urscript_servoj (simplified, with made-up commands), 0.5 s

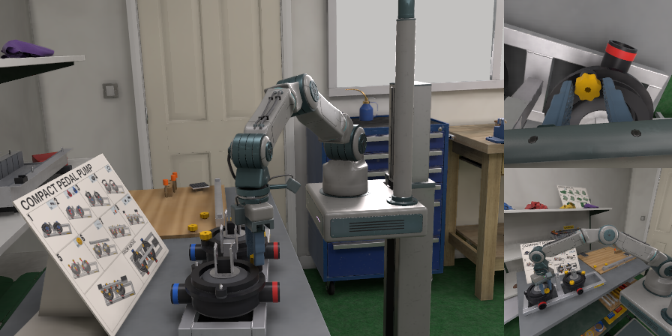R joints -54 56 17 54 -15 71 -128, 387 595 976, 0 0 -100, -27 96 0, 33. Torso joints 546. Base. Camera 434 1627 1399, -5 -97 -22, -100 6 -4
servoj([-0.9430, 0.9860, 0.2896, 0.9373, -0.2545, 1.2425, -2.2296])
rq_move(178)
set_torso([0.546])
set_base([0.000, 0.000, 0.0000])

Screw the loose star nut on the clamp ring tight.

servoj([-0.9329, 0.9882, 0.3120, 0.9391, -0.2738, 1.2438, -2.3362])
rq_move(255)
set_base([0.000, 0.000, -0.0001])
